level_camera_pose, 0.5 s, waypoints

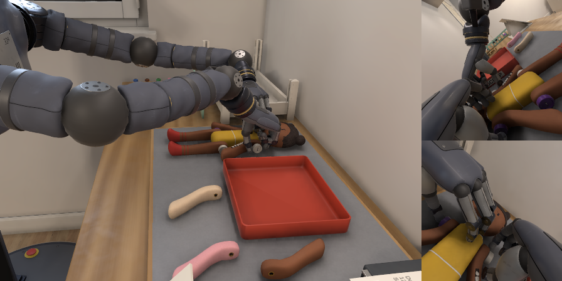R 130 409 765, 0 99 11, 95 -4 31, 17, tips 15 24 124, 15 69 125, 7 43 74, -10 40 66, -21 39 60. L 114 396 848, 10 92 -38, -14 39 91, 55, tips 15 -11 124, 21 -82 126, 4 -81 125, -12 -82 122, -27 -85 109. Base. Camera 1217, 1 46 89, 100 -2 0
R533602441500599511595496531017t500500500i500500500m500500500r500500500l500500500 L528599462510592462486539591055t500500500i500500500m500500500r500500500l500500500 B500500500

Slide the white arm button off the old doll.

R533603441500599511595497531013t500501500i499495501m500500499r500500499 L529603462508593465485536592054i501504499m500500501r499502500l500500501
